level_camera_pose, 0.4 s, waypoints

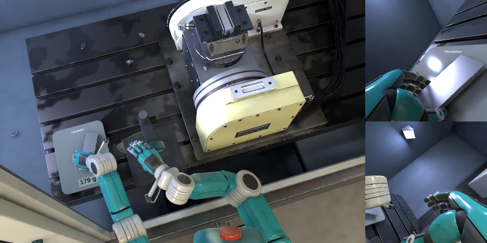R -122 1003 297, -48 77 42, -52 -63 57, 57, tips 10 -2 82, 14 64 83, 2 65 83, -9 65 80, -19 65 70. L -305 1190 357, -2 95 31, 99 7 -14, 36, tips 11 -6 82, 14 -53 83, 3 -52 83, -8 -51 80, -17 -52 72. Camera 1200, 0 93 37, 100 0 0
R469751324452577542448437557057t500500500i500500500m500500500r500500500l500500500 L424798339498595531599507486036t500500500i500500500m500500500r500500500l500500500

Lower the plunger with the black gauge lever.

R470756322452577542448437557058t500499500l500499500 L424794339498595531599507487060t499510499i499488499m500487500r500485499l499487497
